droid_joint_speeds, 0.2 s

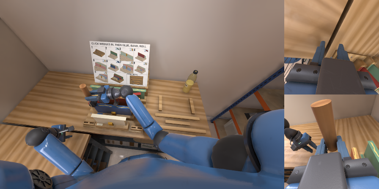R joints -32 19 100 58 -62 -49, 493 239 239, 15 97 -18, 99 -15 1, 30. L joints 44 -5 128 14 -107 52, 364 419 50, 34 0 -94, 94 0 34, 36. Torso joints 635. Base. Camera 100 -12 739, 58 -9 -81, -15 -99 0

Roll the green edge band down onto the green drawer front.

[0.00, 0.00, 0.00, 0.00, 0.00, 0.00, 1.00, 0.00, 0.00, 0.00, 0.00, 0.00, 0.00, 0.62, 0.000, 0.000, 0.000, 0.00]
